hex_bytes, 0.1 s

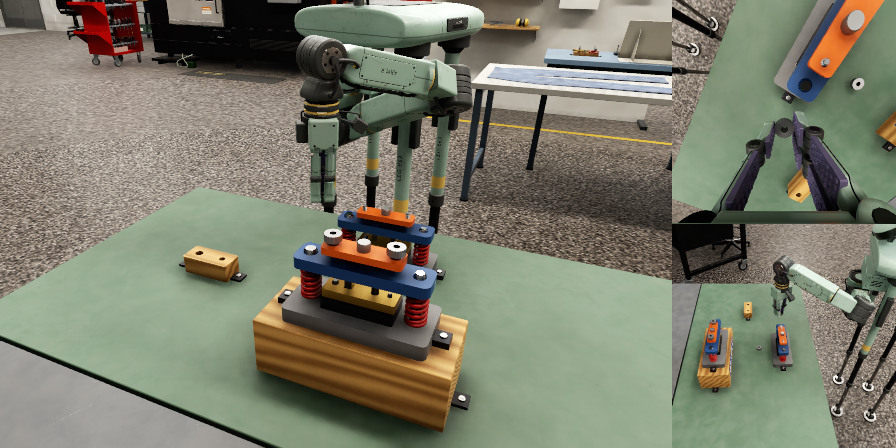R -25 369 863, -1 100 0, 14 0 -99, 22. Base. Camera 505, 0 46 89, 100 -1 0

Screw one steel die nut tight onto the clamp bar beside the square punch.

8CA896793808808707E0C800800800
